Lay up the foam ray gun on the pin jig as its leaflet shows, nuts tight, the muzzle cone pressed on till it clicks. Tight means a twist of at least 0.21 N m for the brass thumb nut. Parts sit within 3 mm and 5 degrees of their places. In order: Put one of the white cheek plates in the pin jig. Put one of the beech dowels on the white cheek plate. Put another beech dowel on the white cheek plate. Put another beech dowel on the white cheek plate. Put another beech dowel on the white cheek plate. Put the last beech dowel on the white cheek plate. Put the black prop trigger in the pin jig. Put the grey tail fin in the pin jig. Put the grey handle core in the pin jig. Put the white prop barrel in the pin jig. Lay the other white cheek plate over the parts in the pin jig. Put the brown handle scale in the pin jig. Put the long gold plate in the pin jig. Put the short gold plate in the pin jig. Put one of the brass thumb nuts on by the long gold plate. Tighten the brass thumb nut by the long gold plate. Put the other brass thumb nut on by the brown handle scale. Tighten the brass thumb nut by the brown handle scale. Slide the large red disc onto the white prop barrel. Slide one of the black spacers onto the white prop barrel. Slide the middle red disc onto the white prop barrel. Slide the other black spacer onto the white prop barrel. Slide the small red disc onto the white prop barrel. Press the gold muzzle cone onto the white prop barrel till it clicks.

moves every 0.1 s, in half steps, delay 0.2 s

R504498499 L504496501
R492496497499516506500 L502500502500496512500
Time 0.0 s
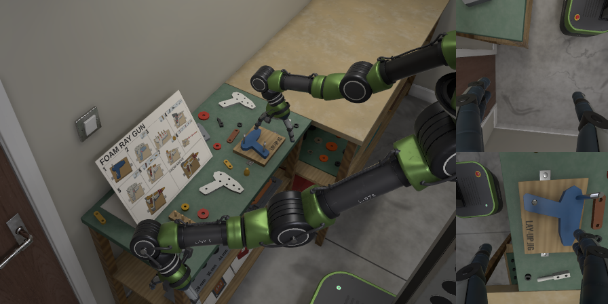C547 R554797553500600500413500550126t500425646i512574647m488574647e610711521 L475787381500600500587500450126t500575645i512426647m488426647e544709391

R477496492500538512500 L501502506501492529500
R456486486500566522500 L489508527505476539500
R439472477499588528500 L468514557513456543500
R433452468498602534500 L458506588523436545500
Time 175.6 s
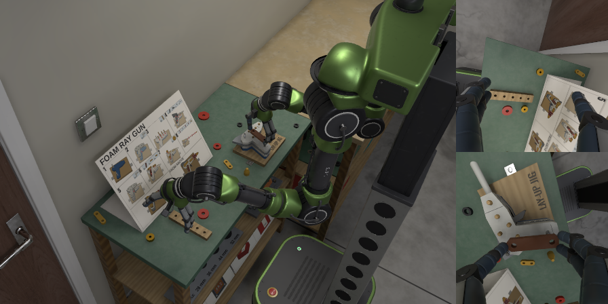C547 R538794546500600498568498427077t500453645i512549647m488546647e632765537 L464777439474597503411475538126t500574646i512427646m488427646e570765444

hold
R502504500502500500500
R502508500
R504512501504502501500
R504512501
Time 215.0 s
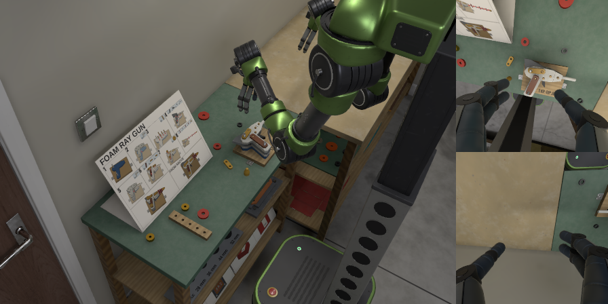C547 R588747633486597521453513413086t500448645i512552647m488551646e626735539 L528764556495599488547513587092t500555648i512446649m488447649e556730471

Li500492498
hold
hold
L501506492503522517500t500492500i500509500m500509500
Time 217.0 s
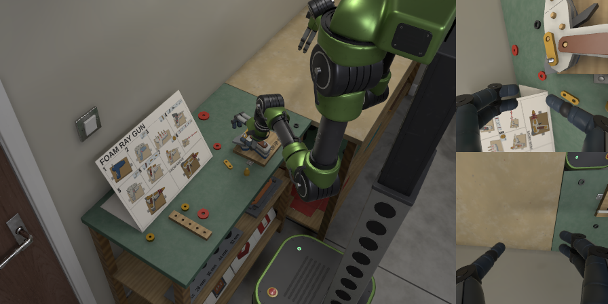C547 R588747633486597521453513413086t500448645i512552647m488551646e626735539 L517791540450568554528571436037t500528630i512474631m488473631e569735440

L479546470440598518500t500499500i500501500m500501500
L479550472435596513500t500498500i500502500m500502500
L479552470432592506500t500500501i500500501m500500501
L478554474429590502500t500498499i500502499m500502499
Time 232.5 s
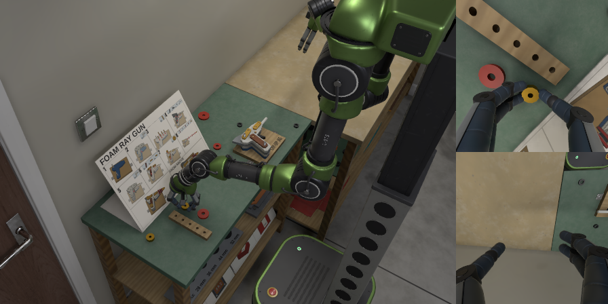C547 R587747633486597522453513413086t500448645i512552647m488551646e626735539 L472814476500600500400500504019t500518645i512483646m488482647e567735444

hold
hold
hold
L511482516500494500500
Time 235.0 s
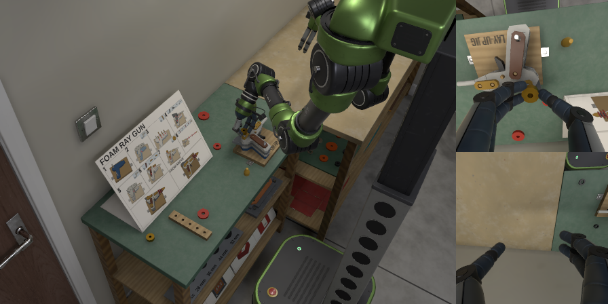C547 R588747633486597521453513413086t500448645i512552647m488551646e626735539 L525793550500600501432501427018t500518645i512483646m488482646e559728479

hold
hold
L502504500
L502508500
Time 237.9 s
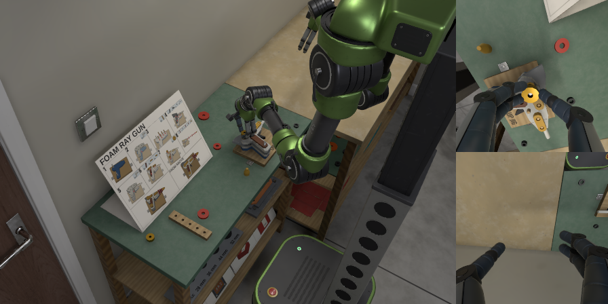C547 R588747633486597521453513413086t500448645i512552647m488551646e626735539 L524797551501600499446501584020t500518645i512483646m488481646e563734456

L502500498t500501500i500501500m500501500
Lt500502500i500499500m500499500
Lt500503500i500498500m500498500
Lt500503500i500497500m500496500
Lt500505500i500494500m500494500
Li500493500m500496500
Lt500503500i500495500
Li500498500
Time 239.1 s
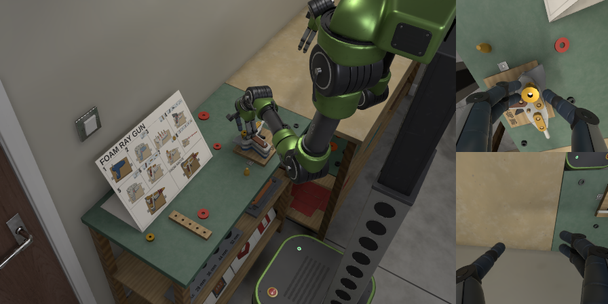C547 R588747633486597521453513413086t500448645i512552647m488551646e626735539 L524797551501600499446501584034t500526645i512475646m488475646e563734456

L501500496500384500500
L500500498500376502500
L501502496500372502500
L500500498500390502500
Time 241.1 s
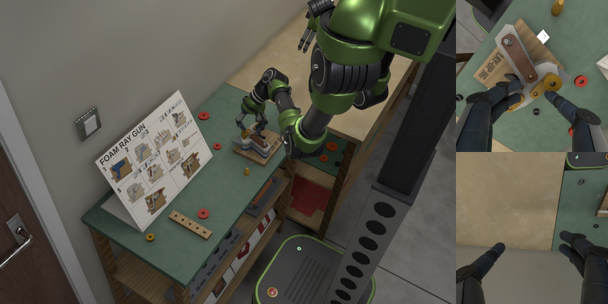C547 R588747633486597521453513413086t500448645i512552647m488551646e626735539 L534797557501600501401501487036t500527646i512475646m488475646e564731473

L499500447
L479500458t500501500
L465502469t500503500
L459500489t500504501
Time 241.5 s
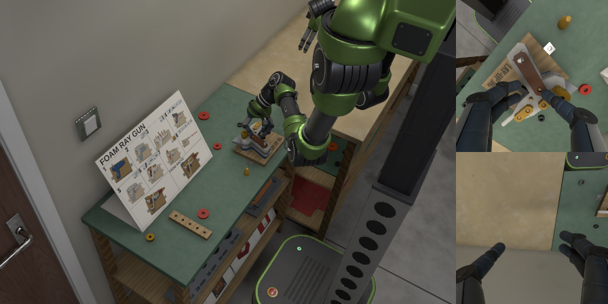C547 R588747633486597521453513413086t500448645i512552647m488551646e626735539 L536797549501600501401501487030t500522645i512475646m488475646e565733465

L457500501
L462500518t500508502
L470500531t500508502
L484498544t500506501
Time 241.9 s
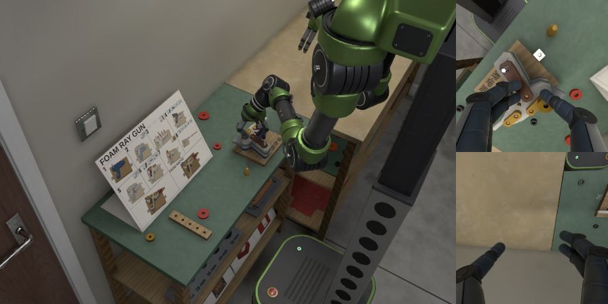C547 R588747633486597522453513413086t500448645i512552647m488551646e626735539 L530797547502600500401502486031t500522645i512475646m488475646e563733465

L500498545
L518498538t500499500
L532498524t500497499
L541498511t500496499
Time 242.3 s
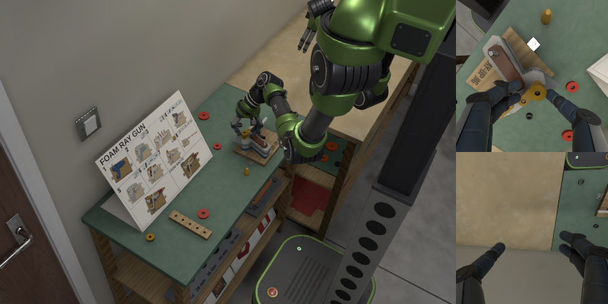C547 R587747633486597521453513413086t500448645i512552647m488551646e626735539 L527797554502600501401502487038t500530646i512475646m488475646e562731472

L543498497t500496499
L542498481t500495499
L534500465t500495499
L519502450t500496499
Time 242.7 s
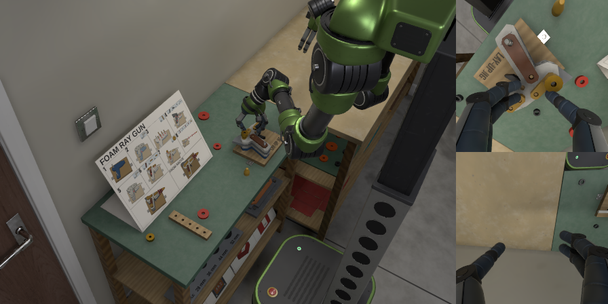C547 R588747633486597521453513413086t500448645i512552647m488551646e626735539 L534797557501600501401501487037t500529646i512475646m488475646e564731473

L499502447t500499500
L480500454
L465500469t500502501
L458500487t500504501
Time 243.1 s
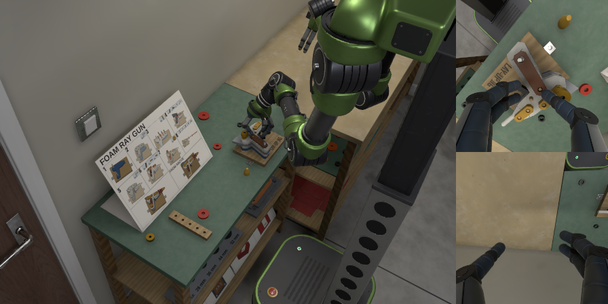C547 R588747633486597521453513413086t500448645i512552647m488551646e626735539 L536797550501600501401501487030t500522644i512475646m488475646e565733465

L457500501t500505501
L462500518t500507502
L470498533t500508502
L484498544
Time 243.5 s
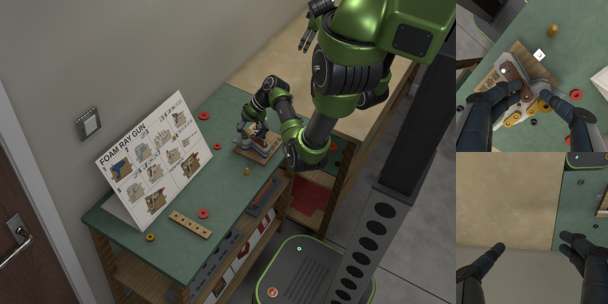C547 R588747632486597522453513413086t500448645i512552647m488551646e626735539 L530798547502600500401502486030t500522644i512475646m488475646e563733465

L500498545
L518498536
L532498526t500498499
L541498511t500496499
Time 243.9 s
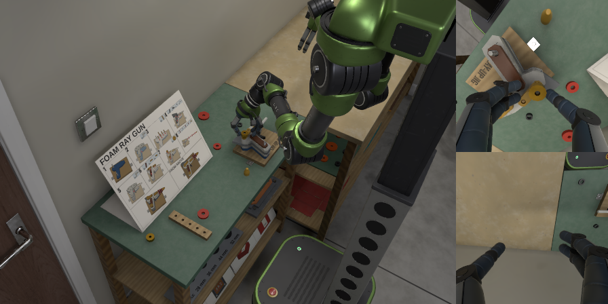C547 R587747633486597521453513413086t500448645i512552647m488551646e626735539 L527798554502600501401502487038t500530646i512475646m488475646e562731472

L545498498t500496499
L542498481t500495499
L534500465t500495499
L516502452t500496499
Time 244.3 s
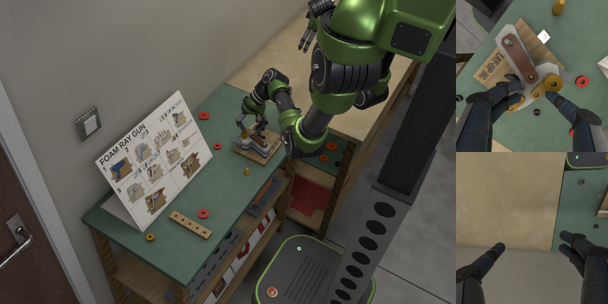C547 R588747633486597521453513413086t500448645i512552647m488551646e626735539 L534797557501600501401501487037t500529646i512475646m488475646e564731473

L499500447
L480500454
L465500468t500502501
L458500487t500503501
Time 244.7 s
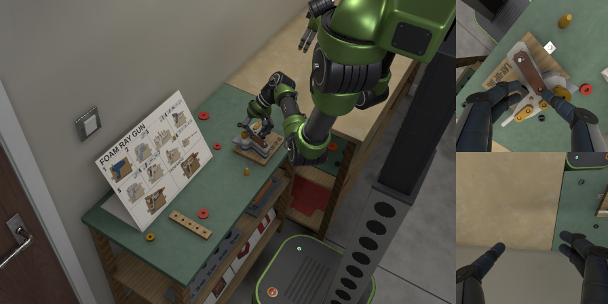C547 R588747633486597521453513413086t500448645i512552647m488551646e626735539 L537797550501600501401501487030t500522644i512475646m488475646e565733465

L457500501t500505502
L462500520t500507502
L470498533t500508502
L484498544t500506501
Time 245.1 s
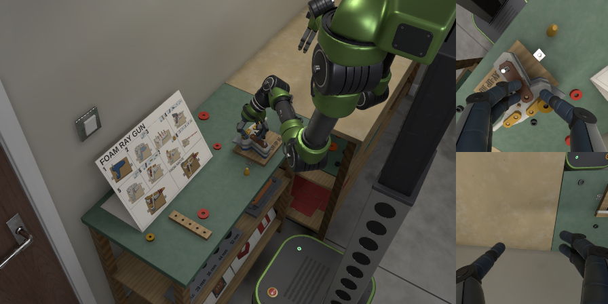C547 R588747632486597522453513413086t500448645i512552647m488551646e626735539 L530798547502600500401502486030t500522645i512475646m488475646e563733465

L500498545
L520498538t500499500
L532498526t500498499
L541498511t500497499
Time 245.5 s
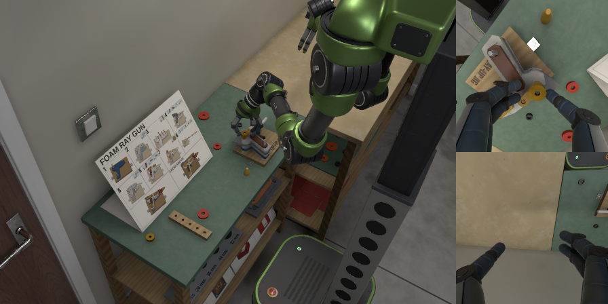C547 R587747633486597521453513413086t500448645i512552647m488551646e626735539 L527798554502600501401502487038t500530646i512475646m488475646e562731472

L543498497t500496499
L542498479t500495499
L535500463t500494499
L518502452
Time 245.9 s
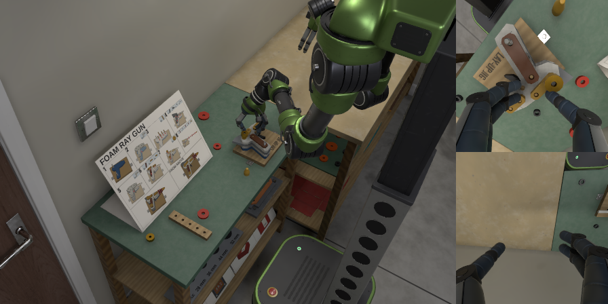C547 R588747633486597521453513413086t500448645i512552647m488551646e626735539 L534798557501600501401501487037t500529646i512475646m488475646e564731473

L499502449
L479500456
L465500469t500502500
L458500487t500504501
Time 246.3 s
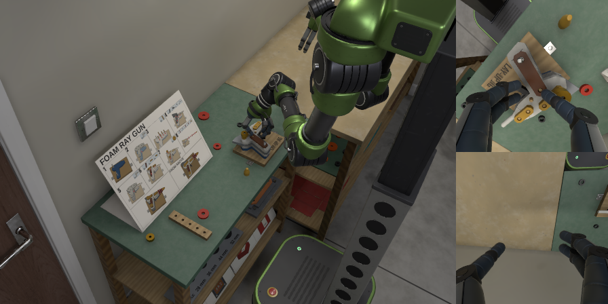C547 R588747633486597521453513413086t500448645i512552647m488551646e626735539 L537798550501600501401501487030t500522645i512475646m488475646e565733465

L457500501t500505501
L460498517t500507502
L470498531t500508502
L484498544
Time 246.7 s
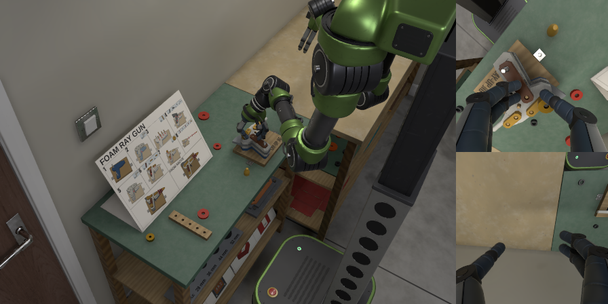C547 R588747632486597522453513413086t500448645i512552647m488551646e626735539 L530798547502600500401502486030t500522644i512475646m488475646e563733465

L500498545
L518498538
L532498526t500499500
L540498513t500497500
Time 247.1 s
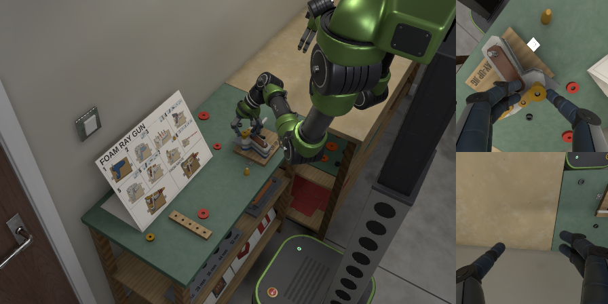C547 R587747633486597521453513413086t500448645i512552647m488551646e626735539 L527798554502600501401502487038t500530646i512475646m488475646e562731472

L542498501
L531498495t500495499
L519500493t500494499
L507500493
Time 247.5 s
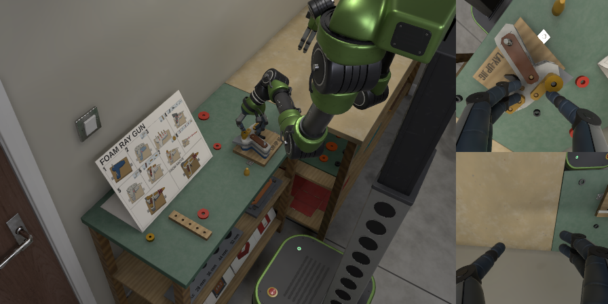C547 R588747633486597521453513413086t500448645i512552647m488551646e626735539 L534798557501600501401501487038t500530647i512475646m488475646e564730473

Lt500496499
Lt500498499
hold
Lt500501500
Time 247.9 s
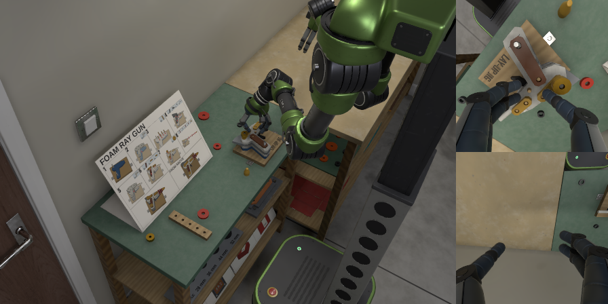C547 R588747633486597521453513413086t500448645i512552647m488551646e626735539 L535798556501600501401501487032t500524645i512475646m488475646e564730473

hold
Lt500502500
L499498496
Lt500503500
Lt500503501
Lt500504501
hold
Lt500504501
L502500500t500505501
L507500505
L498500512t500505501
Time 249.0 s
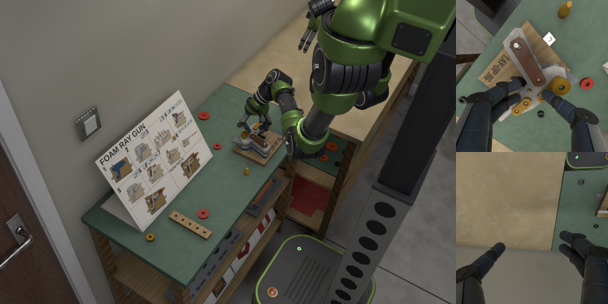C547 R588747633486597521453513413086t500448645i512552647m488551646e626735539 L535798556501600501401502487032t500524645i512475646m488475646e564730473

L476498512t500503501
L455498504t500499500
L443498488t500497499
L451498467
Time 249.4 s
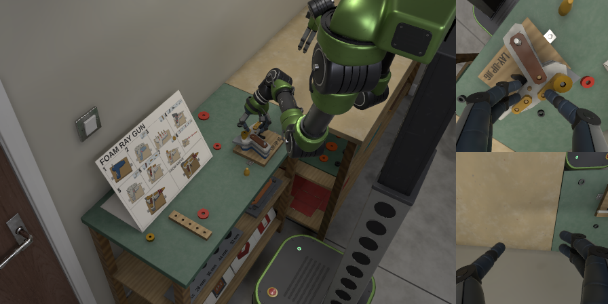C547 R588747633486597521453513413086t500448645i512552647m488551646e626735539 L533798558501600501401501487037t500529646i512475646m488475646e563730476

L465498447t500498500
L481498448
L492500464
hold
